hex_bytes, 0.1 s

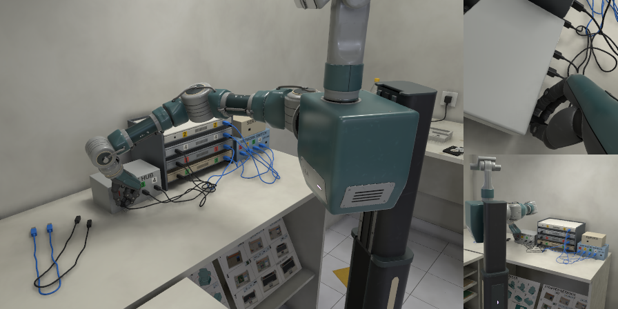R -360 593 1049, -28 96 2, 74 21 64, 7, tips 14 35 124, 23 56 125, 5 58 125, -10 43 56, -22 42 51. Base. Camera 639, 0 38 92, 100 1 0

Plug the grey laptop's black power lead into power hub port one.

8067F87F18198037FEFFF80980D7F3800800800800800800800800800800800800800800800
